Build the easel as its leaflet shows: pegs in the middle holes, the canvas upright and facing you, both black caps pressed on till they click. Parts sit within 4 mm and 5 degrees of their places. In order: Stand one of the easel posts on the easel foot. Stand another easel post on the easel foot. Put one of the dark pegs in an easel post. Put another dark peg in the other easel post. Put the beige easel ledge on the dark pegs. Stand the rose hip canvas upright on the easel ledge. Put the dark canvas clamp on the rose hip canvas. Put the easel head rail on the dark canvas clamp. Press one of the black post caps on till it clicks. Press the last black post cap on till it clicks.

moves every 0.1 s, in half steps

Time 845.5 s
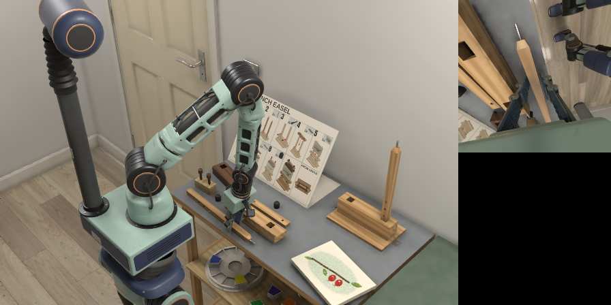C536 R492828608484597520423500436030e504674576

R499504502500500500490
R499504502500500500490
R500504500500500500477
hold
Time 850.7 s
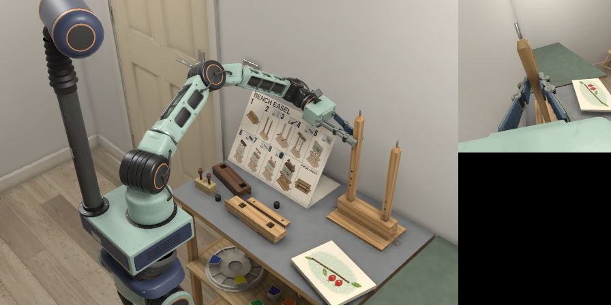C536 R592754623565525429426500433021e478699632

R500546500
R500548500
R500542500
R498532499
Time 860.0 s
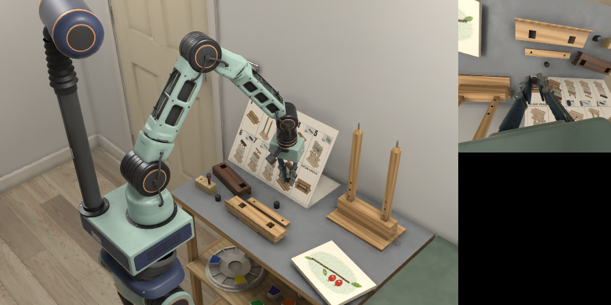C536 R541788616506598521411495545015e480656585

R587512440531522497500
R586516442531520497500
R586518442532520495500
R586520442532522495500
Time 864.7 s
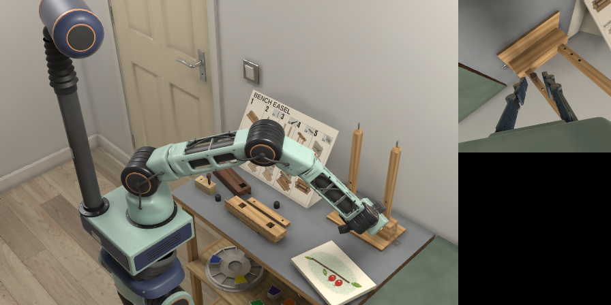C536 R605797581535562570439458567040e517696539

R441476495492502519500
R434490524490504527500
R429502542488504533500
R426510550487504534500
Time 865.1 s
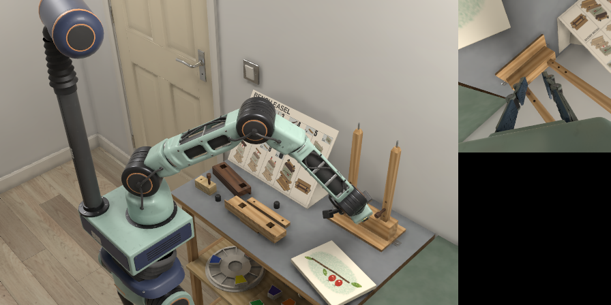C536 R590796587524573564451452573040e512684546

R425510551486504536500
R426508550487504534500
R428508551487504534500
R428508551487504534500
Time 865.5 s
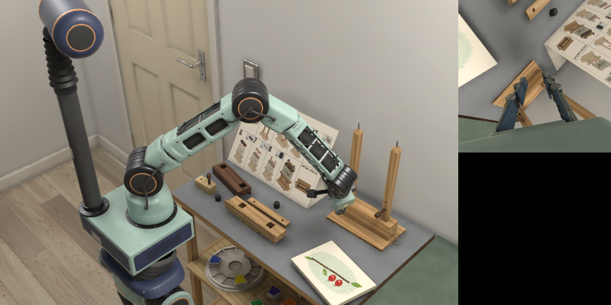C536 R574798598506583556467449579040e509678560

R426510550487504534500e488490569
R427508548487506534500
R425508551487504534500
R426508550487504534500
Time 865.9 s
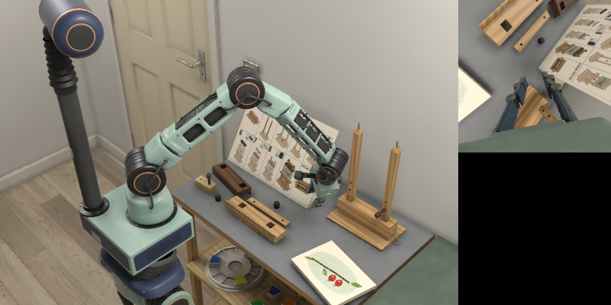C536 R558799608487587548483450585040e506676573

R427508548487504534500
R429508549488504533500
R427508548488506533500
R429506546488506533500
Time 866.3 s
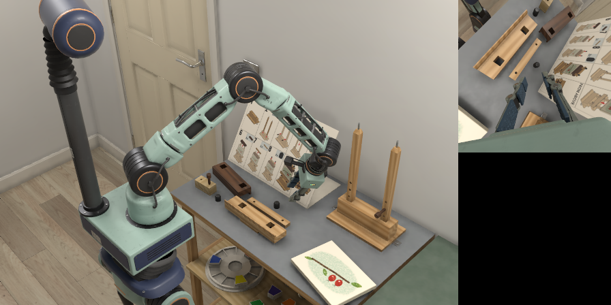C536 R542801619467585540499457590040e505678584

R427506548488504533500
R429506549488504533500
R429506549488504533500
R427508548488504533500
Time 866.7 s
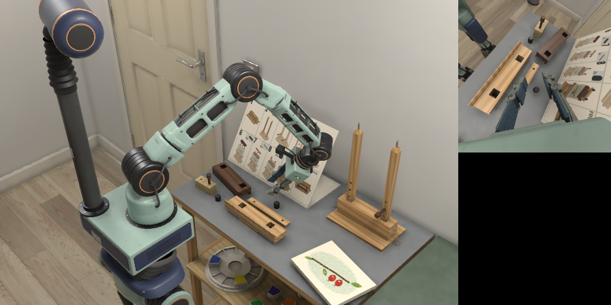C536 R526802630447578534512467594040e504683593

R427506548488506533500
R429506546488506533500e500536540
R426506550488506533500
R429506549488506533500
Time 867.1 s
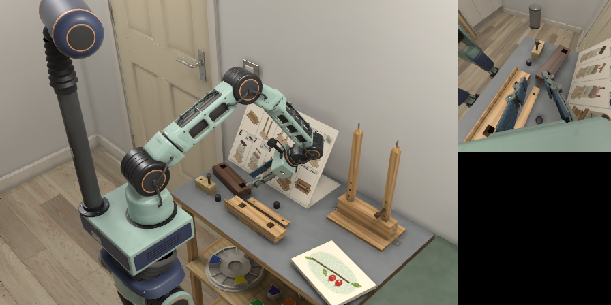C536 R510804640431566529522481596040e504690601

R429506546490506534500
R431506546489504531500
R434506545490504529500
R437506540491504525500
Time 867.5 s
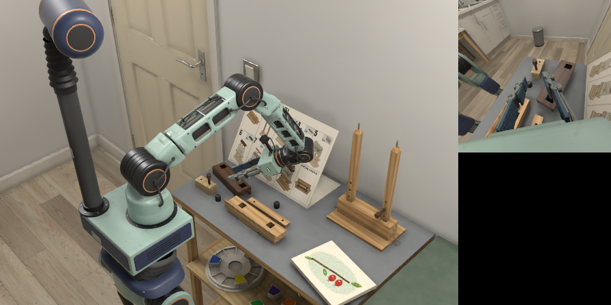C536 R495805650418551526528496596040e505699608

R449508531492504519500
R463508519498504511500
R475510510499502504500
R485508504
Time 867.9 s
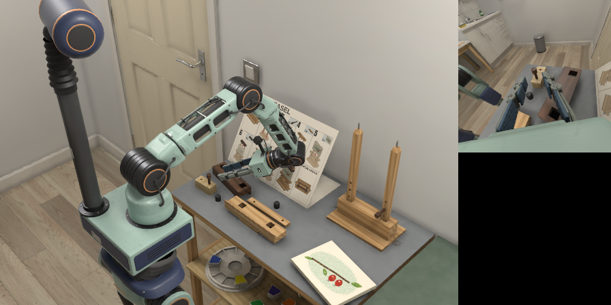C536 R487807654415545527530500595040e504703610

R492504504
R496502502
hold
hold
hold
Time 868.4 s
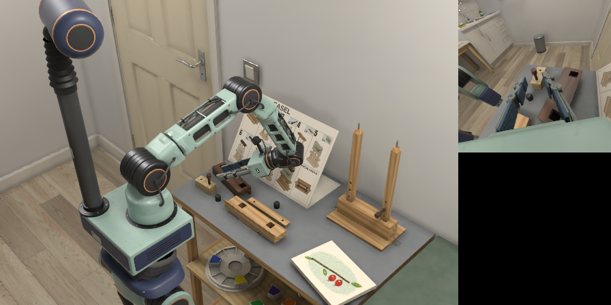C536 R486807654415545527530500595040e504703611

R482508505
R462514511
R452520514
R458520513
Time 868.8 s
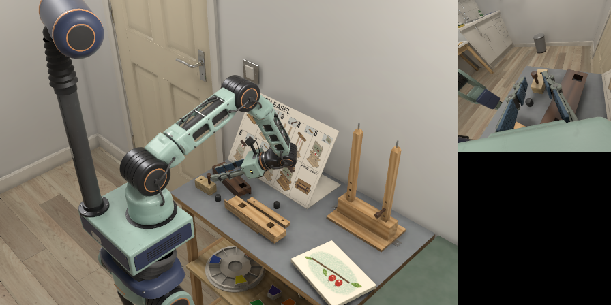C536 R481809656415545527530500595040e502703613

R465518510
R471514507
R481510504
R488506504
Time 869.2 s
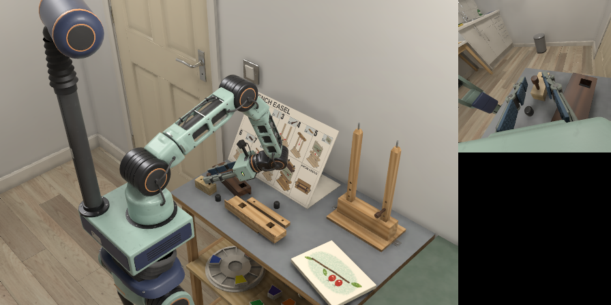C536 R473813658415545527530500595040e501704615

hold
hold
hold
R500500500500500500460
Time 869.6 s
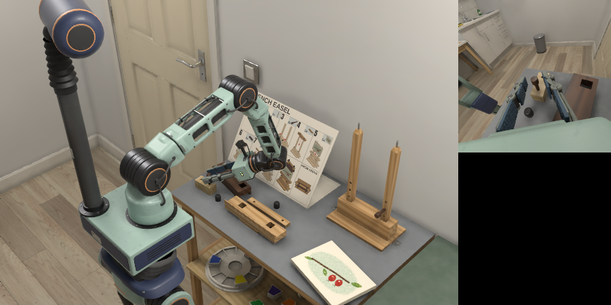C536 R473814658415545527530500595040e501704615

hold
hold
hold
hold
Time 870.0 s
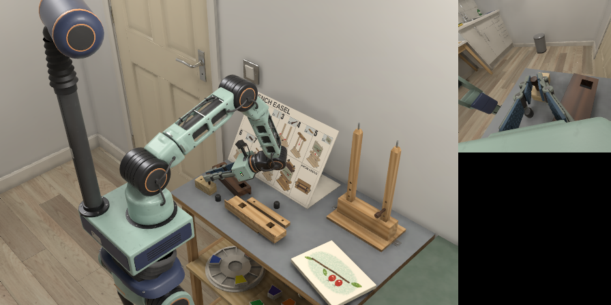C536 R472814658415545527530500595015e501704615

hold
R500486500e491486503
R500458500
R504436498501498498500
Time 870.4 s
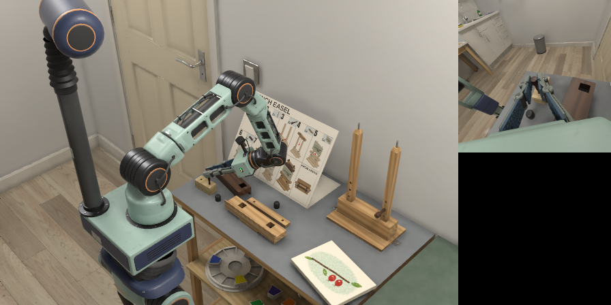C536 R473808658415546527530500595015e499700615

R509428494502498497500
R526440486504496491500
R552466472509492479500
R571488461513488473500
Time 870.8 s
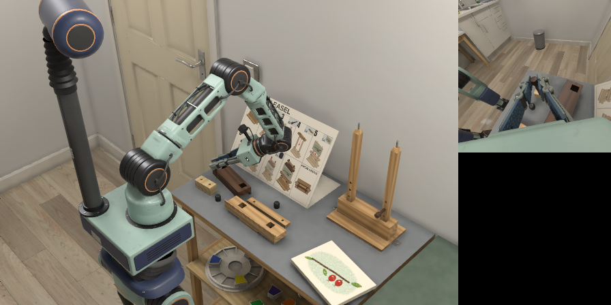C536 R481797654420554526526491596015e496687610

R580498455514488471500
R582502456515488469500
R580506459515490467500
R580506459515490467500
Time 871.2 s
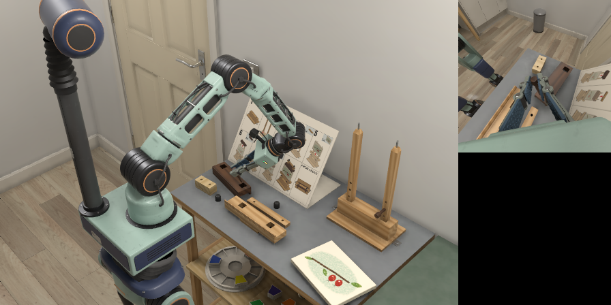C536 R499798644433569527514475596015e497681603

R579504456514490468500
R582504456514490468500e500480474
R581504458515488467500
R580504459515488467500
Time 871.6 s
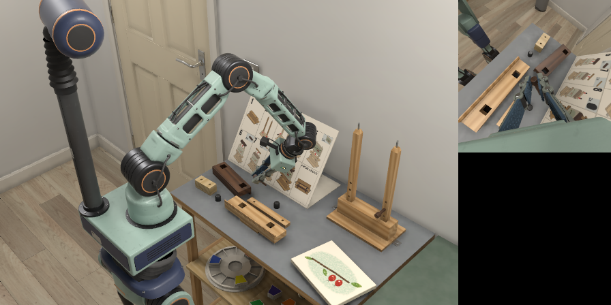C536 R516799635448580531498463593015e498677597

R578504458514490468500
R582504456515490467500
R582504456515490467500
R582502456515490467500
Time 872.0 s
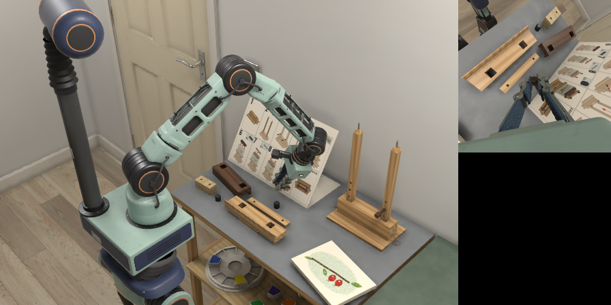C536 R534799625466586537480455587015e500675588

R578502458514490468500
R581504458514490468500
R580504459515490467500
R578504458515490467500
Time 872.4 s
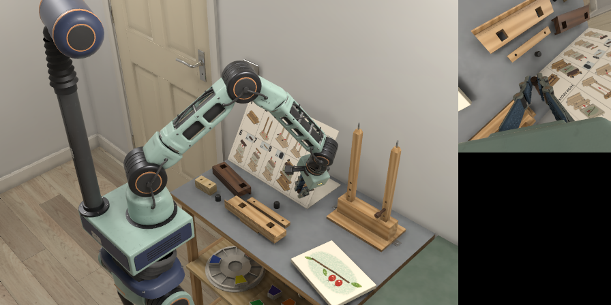C536 R552800616485588545462453579015e504674578

R578502458515492469500e519510453
R577502460515492469500
R571502461513490470500
R561502466510492473500
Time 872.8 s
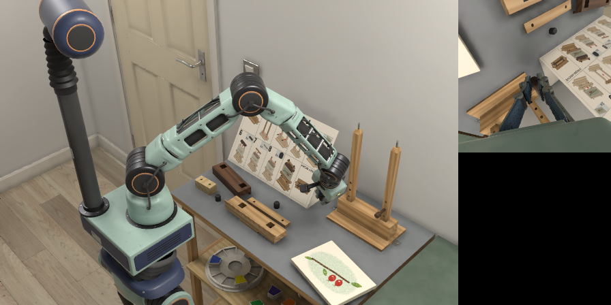C536 R569801607500584554446455571015e508678567

R548500474510494481500
R535500483507496486500
R522502488504498491500
R511500495502500494500
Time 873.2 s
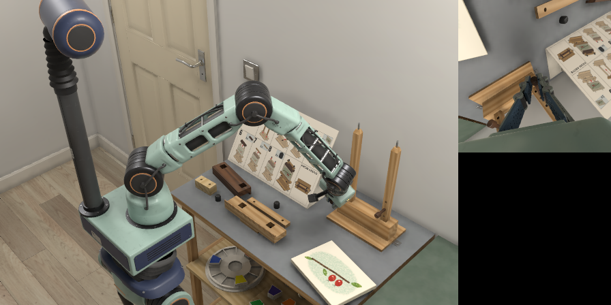C536 R575801604507581558439457567015e511680560

R508500496502500497500
R504500498501500498500
R503500499
hold
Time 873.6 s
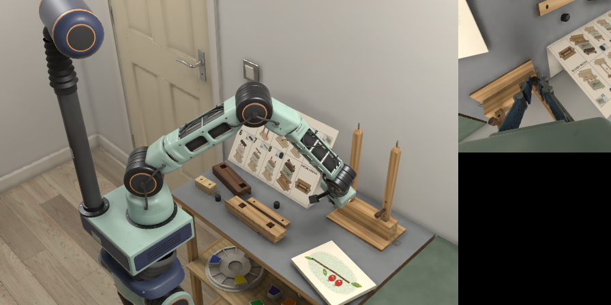C536 R576801603508581558439458567015e511681559

hold
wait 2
R504502508
R510502514501498498500
R510502514
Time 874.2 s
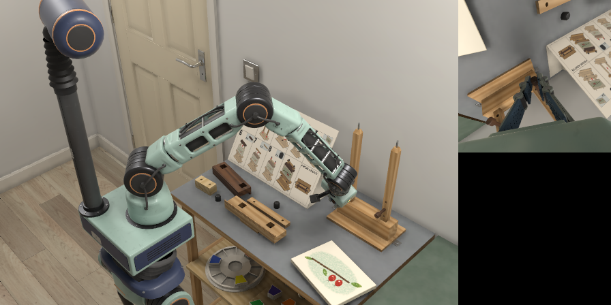C536 R577801605508581558438458566015e511682560

R508502510
R511500509
R512500511
R514500514
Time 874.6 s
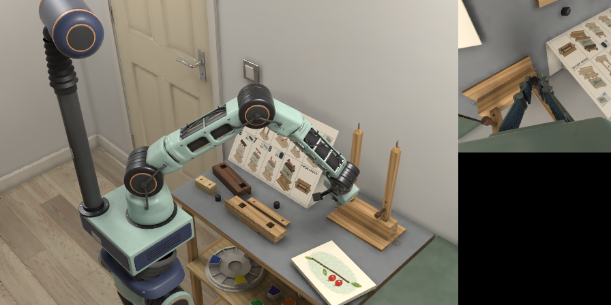C536 R580801607508581559438458566015e512683561

R518500517
R519500518
R518500517
R514500514
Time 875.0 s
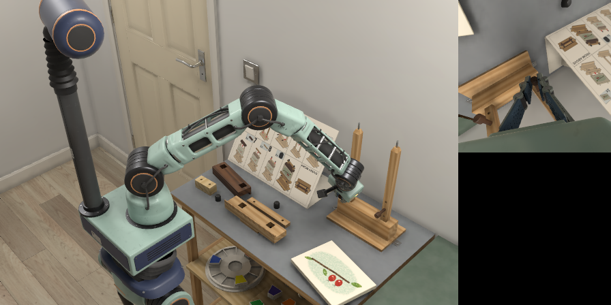C536 R584801611508581559438458566015e514686564

R511500509
hold
hold
hold
R500498500500500500540
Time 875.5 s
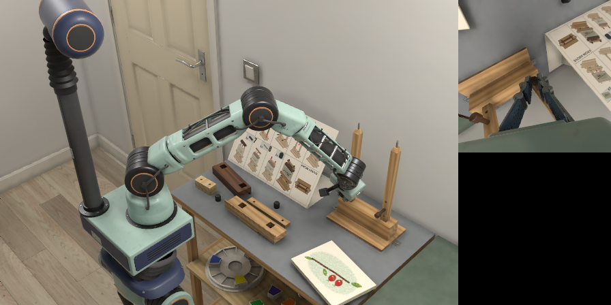C536 R585801612508581559438458566015e514687564

R500500500500500500540
R500500500500500500540
R500500500500500500540
R500500500500500500540
R500500500500500500540
R500500500500500500540
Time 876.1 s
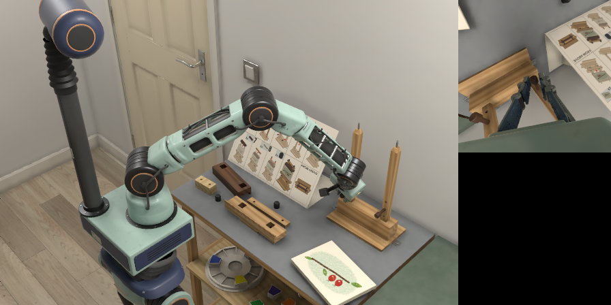C536 R585801612508581558438458566029e514687565

R500500500500500500540
R500500500500500500529
hold
hold
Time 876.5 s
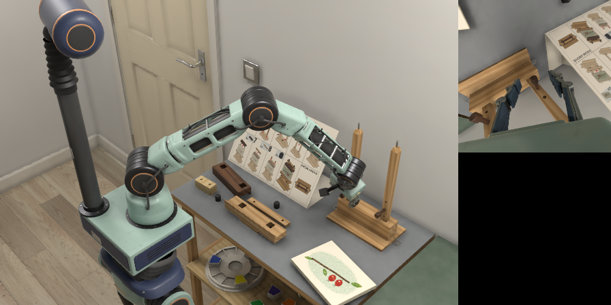C536 R585801612508581558438458566071e514687565

hold
R498486492
R496462473
R486454467496496499500
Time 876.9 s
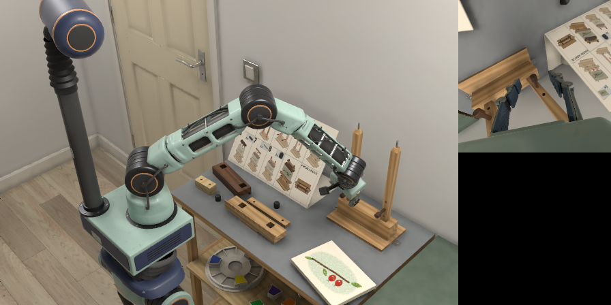C536 R585798609508581558438458566071e513684563

R471464476488488497500
R457482496481480497500
R450500510476476496500
R446510517474472495500
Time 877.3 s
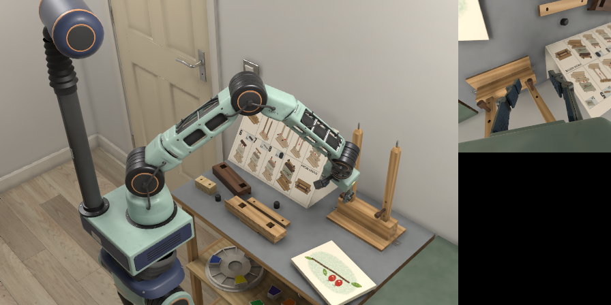C536 R576793607504587549429468562071e507676568

R446512517473472494500
R446512517473474494500
R447512518474474495500
R447512518473474497500
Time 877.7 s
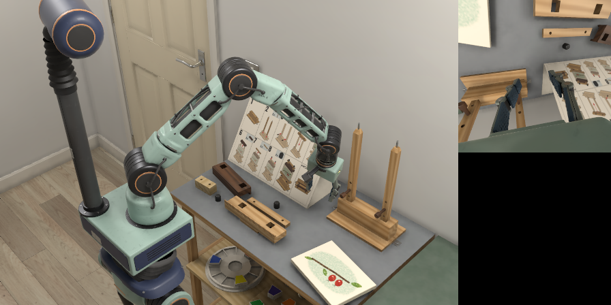C536 R564796611500595531416483551071e500671578

R447510518472474496500
R447510518473474494500e461488563
R446512517474474495500e458490563
R448512516474474495500
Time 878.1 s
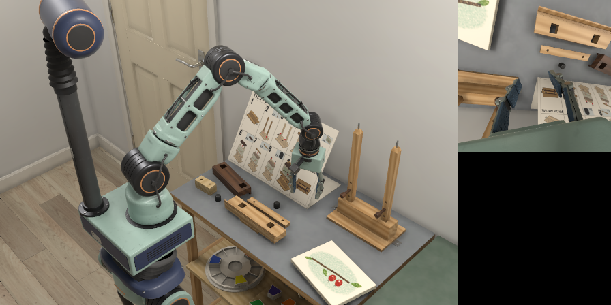C536 R554798614500599513407495537071e492668591

R447512518473474494500
R445510518473474494500
R447510518474474495500
R448512516474474495500
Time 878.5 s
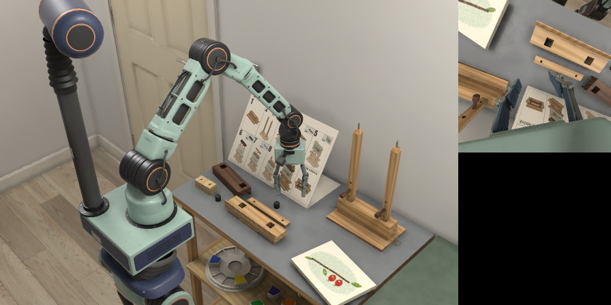C536 R542800618503600494402504518071e481667604

R448512516473474494500
R447510518473474494500
R446510517473474494500
R447512518473474494500
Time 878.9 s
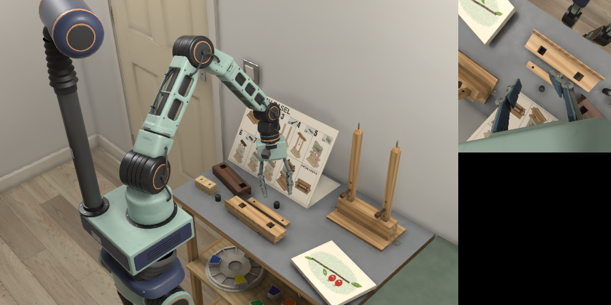C536 R529803622512596474401511494071e469669616

R447512518473474494500
R446512520474474495500
R447510515474476495500
R448510516473474494500
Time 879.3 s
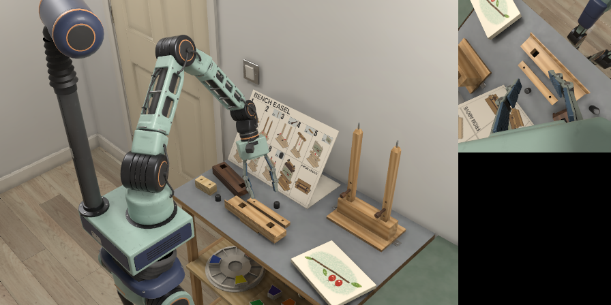C536 R518805626523588459405512472071e455675627

R447510518473474494500
R447510518474474495500
R447512518474474495500
R447510518476474493500
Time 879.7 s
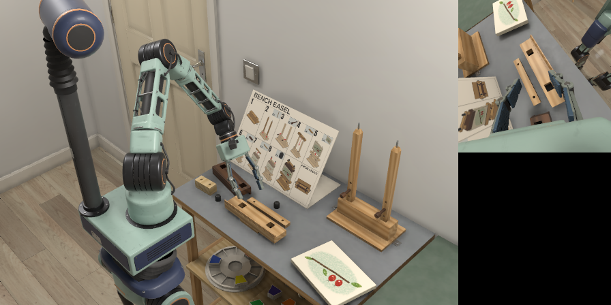C536 R506807630536578448413508451071e441682635

R450510517476476493500e430540523
R455510513477478495500
R465512510481482497500
R479514503487486498500
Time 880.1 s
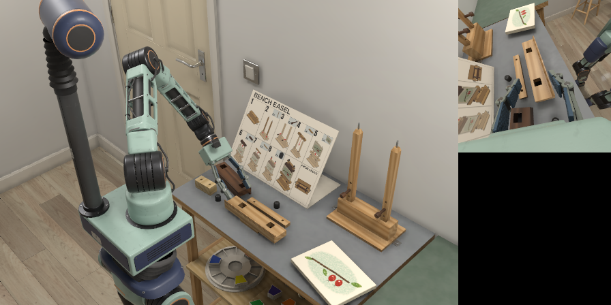C536 R496810633548566443423502436071e428690639

R496518492494492498500
R505516489
R507510493
R503504495499500502500
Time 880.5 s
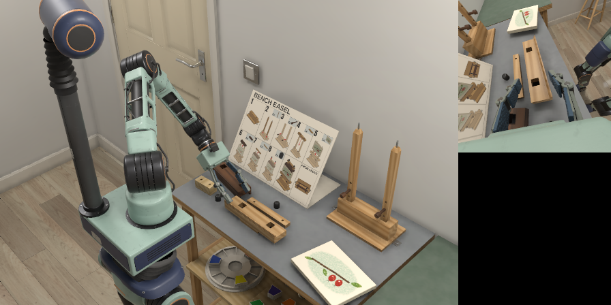C536 R496813631551564443425501434071e426693640

R502502497
R501500498500500500500
R500500500
hold
hold
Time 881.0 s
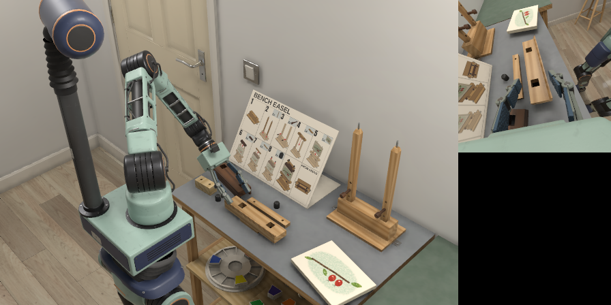C536 R496813631551564443425500434071e426694640

R512514486
R522530471
R528536466
R528534466
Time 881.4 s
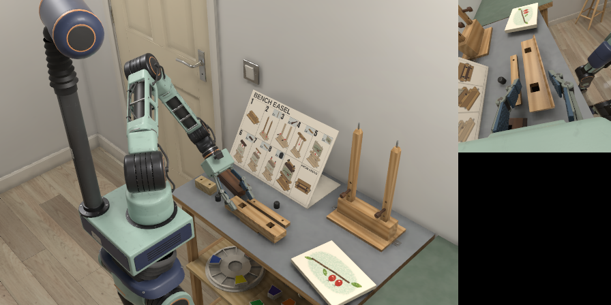C536 R500818626551564442425500434071e429697642

R524530471
R520524477
R513516487
R508510491
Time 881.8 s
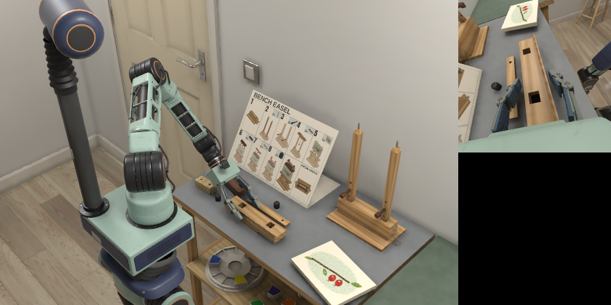C536 R505824621551564443425500434071e431702644

hold
R501500498
R500500500
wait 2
R500500500500500500460
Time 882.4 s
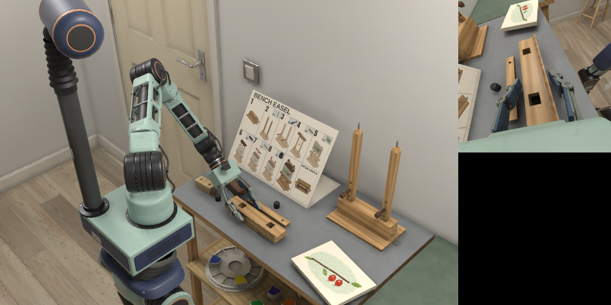C536 R505824620551564443425500434071e432702644

R500500500500500500460
R500500500500500500460
R500500500500500500460
R500500500500500500490
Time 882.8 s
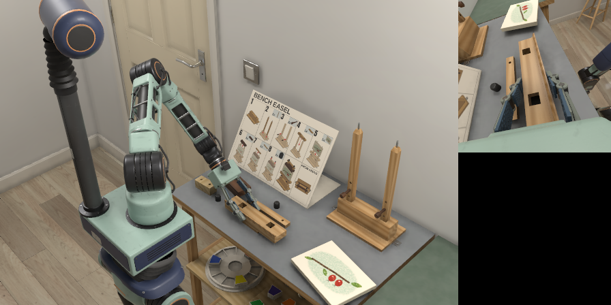C536 R505824620551564443425500434056e432702644

R500500500500500500490
R500484500500500500490
R500458500
R506436499
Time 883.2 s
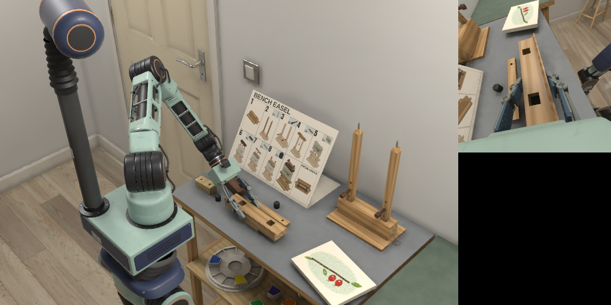C536 R505820620551565443425500434056e431698643

R511424498e495444475
R529420493
R550422485
R570424481
